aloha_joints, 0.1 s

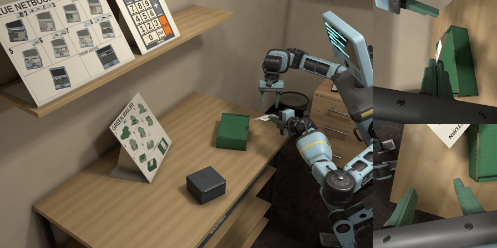R joints 127 38 -75 104 101 -96 -22, 500 -135 143, 0 18 -98, 100 1 0, 58. L joints 110 48 -78 133 32 -40 -36, 504 19 165, 59 -76 -28, -16 23 -96, 0. Torso joints 300. Base. Camera 720 1454 1075, 10 -83 -55, -99 -10 -2
[1.927, 0.829, -1.354, 2.326, 0.562, -0.694, -0.624, 0.00, 2.225, 0.661, -1.307, 1.822, 1.763, -1.683, -0.380, 0.53, 0.300, 0.000, 0.000, 0.000]

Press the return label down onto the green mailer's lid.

[1.922, 0.822, -1.351, 2.322, 0.555, -0.704, -0.615, 0.00, 2.235, 0.611, -1.313, 1.697, 1.730, -1.677, -0.301, 0.58, 0.300, 0.000, 0.000, 0.000]
